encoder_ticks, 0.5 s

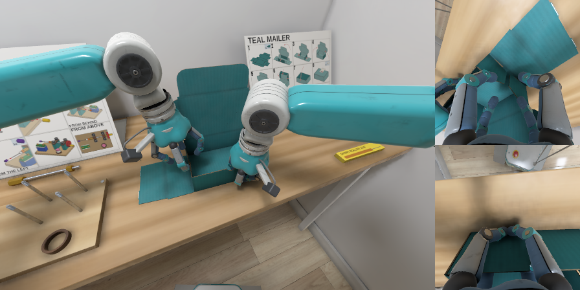R joints 47 21 -71 89 46 -79 12, 396 -60 833, 11 6 -99, 47 88 10, 1, tips 0 -7 123, 8 0 123, 0 7 123, -7 0 122. L joints 42 27 -56 98 49 -85 -7, 412 86 892, 9 -17 -98, -29 94 -19, 51, tips 0 33 123, 31 0 122, 0 -32 123, -33 0 123. Torso joints 569. Base. Head 1 43. Camera 156 1 1169, 73 1 -68, 1 -100 0
2582,2291,1243,3059,2569,1149,2185,1,0,-7,123,8,0,123,0,7,123,-7,0,122,2524,2356,1415,3164,2609,1077,1963,51,0,33,123,31,0,122,0,-32,123,-33,0,123,569,0,0,2048,2057,2540

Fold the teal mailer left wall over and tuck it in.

2575,2282,1235,3030,2566,1165,2175,0,0,4,116,-7,0,113,0,-11,112,10,0,112,2397,2522,1497,3309,2681,1177,1886,52,0,33,124,32,0,123,0,-32,123,-32,0,123,569,0,0,2048,2056,2540
